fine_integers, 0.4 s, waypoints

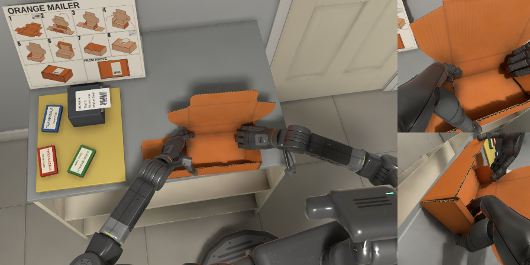R 447 -63 831, 45 -16 -88, 25 97 -5, 38, tips 15 27 124, 21 81 125, 4 78 126, -13 71 122, -28 70 110. L 446 148 867, -9 -57 -82, -98 20 -3, 96, tips 15 17 121, 22 -109 123, 9 -113 123, -16 -109 121, -28 -102 104. Base. Camera 7 297 2048, 39 -15 -91, -30 -95 2
44684,-6287,83094,3122,26391,-1505,3757,1536,2664,12431,2141,8093,12505,394,7751,12556,-1269,7105,12184,-2754,7042,10954,44638,14822,86735,16534,-20517,5571,9600,1542,1658,12092,2168,-10911,12262,855,-11250,12251,-1551,-10881,12065,-2817,-10198,10362,0,0,0

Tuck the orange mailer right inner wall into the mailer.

44579,-6713,83078,2584,26182,646,3271,1541,3060,12431,2145,8051,12504,395,7720,12504,-1259,7075,12201,-2762,6165,10957,44490,14870,87014,16524,-20369,5429,9600,1494,1559,12117,2148,-10919,12259,395,-10908,12310,-1241,-10537,12134,-2841,-10318,10334,63,-30,6
